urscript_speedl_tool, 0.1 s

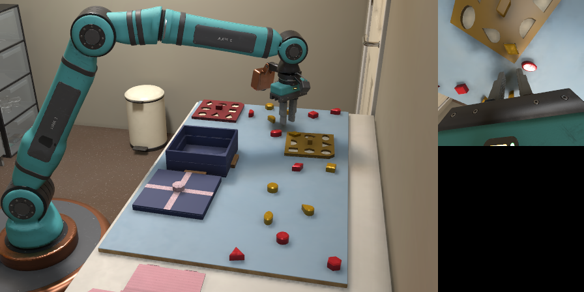R 200 638 1399, 0 100 -1, -80 0 -60, 25. Base. Camera 695, -1 46 89, 100 1 0

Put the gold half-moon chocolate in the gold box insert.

speedl(in_tool([-0.177, -0.014, 0.004, 0.00, 0.01, 0.61]), a=5)
rq_move(197)
set_base([0.000, 0.000, 0.00])
